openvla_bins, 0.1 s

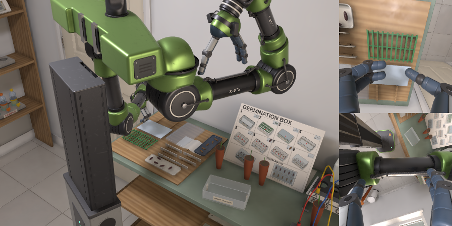R 152 -141 1124, 0 85 53, 84 -29 45, 126, tips 0 -75 146, 12 74 147, -12 74 147. L -161 35 2086, 0 84 54, -79 -33 52, 35, tips 0 27 129, 12 -25 131, -12 -25 131. Base. Camera 2128, 0 -84 -54

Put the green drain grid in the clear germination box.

128 128 128 128 128 128 255 128 128 128 128 128 128 128 128 128 128 128 128 128 128 128 71 128 128 128 128 128 128 128 128 128 128 128 128
